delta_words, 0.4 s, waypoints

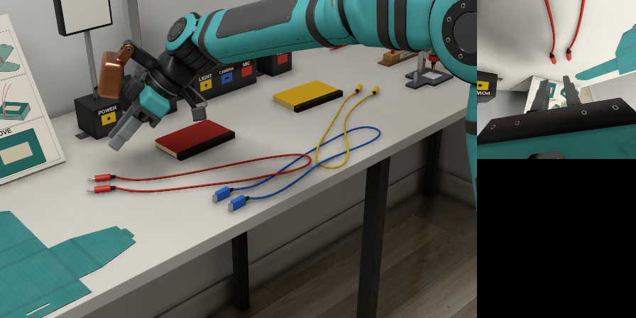R -236 516 1031, -68 72 -12, 17 0 -99, 27. Camera 600, -2 48 88, 100 3 0

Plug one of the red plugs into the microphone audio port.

R down 6 tipaway 0
